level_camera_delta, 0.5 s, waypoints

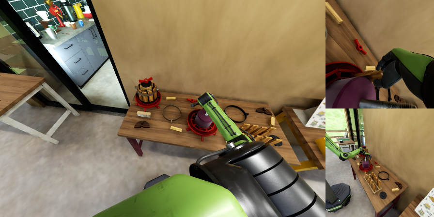R 325 638 521, 43 90 1, 11 -6 99, 26, tips 15 26 125, 24 67 126, 7 67 125, -10 40 66. Base. Head -23 53. Camera 827, 0 80 61, 100 0 0

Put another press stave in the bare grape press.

R499483500500501499501t500500500i500500500r500500500 B500500500 E500500
